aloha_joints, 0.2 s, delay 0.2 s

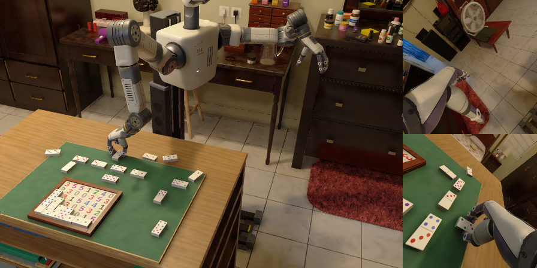R joints -14 132 -58 127 -83 49 -3, 96 -551 849, -3 -1 -100, -96 -27 3, 27, tips 15 26 124, 24 67 126, 6 68 125, -10 41 66, -21 39 60. L joints 83 46 -53 107 63 -101 49, 569 214 1110, 0 0 -100, -100 0 0, 96, tips 15 12 123, 21 -106 124, 4 -106 125, -13 -107 122, -28 -104 102. Torso joints 650. Base. Camera 1151 -1399 1814, -50 67 -55, 80 60 2
[1.454, 0.797, -0.924, 1.871, 1.097, -1.754, 0.859, 1.00, 0.015, 0.012, 0.123, 0.021, -0.106, 0.124, 0.004, -0.106, 0.125, -0.013, -0.107, 0.122, -0.028, -0.104, 0.102, -0.249, 2.297, -1.014, 2.225, -1.444, 0.855, -0.059, 0.28, 0.015, 0.026, 0.124, 0.024, 0.067, 0.126, 0.006, 0.068, 0.125, -0.010, 0.041, 0.066, -0.021, 0.039, 0.060, 0.650, 0.000, 0.000, 0.000]

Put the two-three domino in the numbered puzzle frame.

[1.454, 0.798, -0.924, 1.872, 1.097, -1.754, 0.859, 1.00, 0.015, 0.012, 0.123, 0.021, -0.106, 0.124, 0.004, -0.106, 0.125, -0.013, -0.107, 0.122, -0.028, -0.104, 0.102, -0.211, 2.349, -1.036, 2.244, -1.404, 0.862, -0.109, 0.11, 0.016, 0.037, 0.122, 0.023, 0.062, 0.125, 0.006, 0.064, 0.124, -0.010, 0.041, 0.063, -0.021, 0.039, 0.057, 0.650, 0.000, 0.000, 0.000]
